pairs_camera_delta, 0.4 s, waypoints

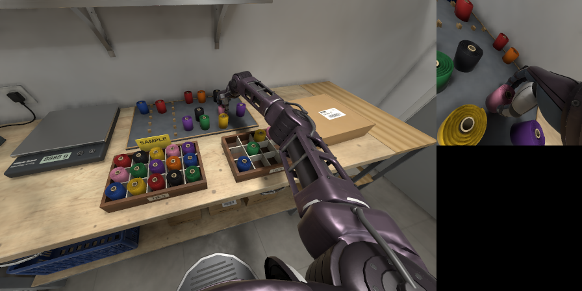R 23 -187 715, -4 62 78, -47 -70 54, 40, tips 13 13 104, 20 66 105, 5 65 105, -8 34 51, -17 33 46. Base. Camera 458, 0 -68 -73

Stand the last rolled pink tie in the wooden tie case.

position x=+0 y=-21 z=-22 grip=-15 thumb thumb_x=+0 thumb_y=+16 thumb_z=-3 index index_x=-1 index_y=-8 index_z=-1 middle middle_x=+0 middle_y=-8 middle_z=-2 ring ring_x=+0 ring_y=+0 ring_z=-2 little little_x=+0 little_y=+0 little_z=-2 | base forward=+0 left=+0 turn_left=+0.0
